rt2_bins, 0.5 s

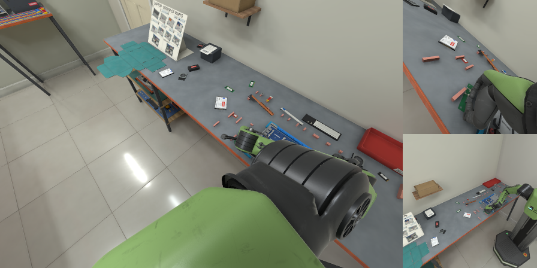R 289 -378 0, 1 -2 -100, 53 -85 2, 3, tips 18 33 106, 18 59 108, 6 43 69, -10 40 61. Base. Camera 107 -36 623, 44 -27 -86, -53 -85 0

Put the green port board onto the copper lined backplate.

0 128 128 147 128 128 128 255 128 131 127 129 125 128 128 128 124 128 129 125 128 128 128
